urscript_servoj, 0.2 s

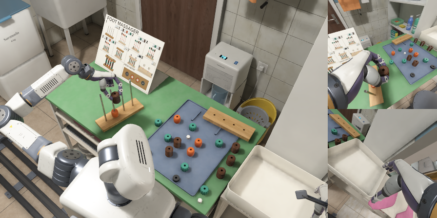R joints -33 69 76 117 86 -97 7, 354 -518 272, 0 0 -100, 100 0 0, 96, tips 15 -12 123, 21 106 124, 4 106 125, -13 107 122, -28 104 102. L joints 58 86 -42 107 117 -66 11, 469 333 252, -16 -48 -87, -95 32 0, 29, tips 15 -23 124, 24 -67 125, 6 -68 125, -10 -42 56, -22 -42 51. Torso joints 672. Base. Camera -203 -269 1186, 57 31 -76, 48 -88 0
servoj([-0.5720, 1.2114, 1.3190, 2.0351, 1.4980, -1.6959, 0.1163]) # right
rq_move(0) # right
set_thumb([0.015, -0.012, 0.123]) # right
set_index([0.021, 0.106, 0.124]) # right
set_middle([0.004, 0.106, 0.125]) # right
set_ring([-0.013, 0.107, 0.122]) # right
set_little([-0.028, 0.104, 0.102]) # right
servoj([1.0097, 1.4942, -0.7343, 1.8737, 2.0371, -1.1493, 0.1901]) # left
rq_move(178) # left
set_thumb([0.015, -0.023, 0.124]) # left
set_index([0.024, -0.067, 0.125]) # left
set_middle([0.006, -0.068, 0.125]) # left
set_ring([-0.010, -0.042, 0.056]) # left
set_little([-0.022, -0.042, 0.051]) # left
set_torso([0.672])
set_base([0.000, 0.000, 0.0000])

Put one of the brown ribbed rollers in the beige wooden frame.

servoj([-0.5724, 1.2124, 1.3185, 2.0348, 1.4974, -1.6959, 0.1164]) # right
servoj([1.0181, 1.5409, -0.7030, 1.7467, 2.1166, -1.2537, 0.0668]) # left
rq_move(217) # left
set_thumb([0.017, -0.038, 0.121]) # left
set_index([0.023, -0.060, 0.123]) # left
set_middle([0.006, -0.062, 0.123]) # left
set_ring([-0.011, -0.042, 0.056]) # left
set_little([-0.021, -0.042, 0.051]) # left
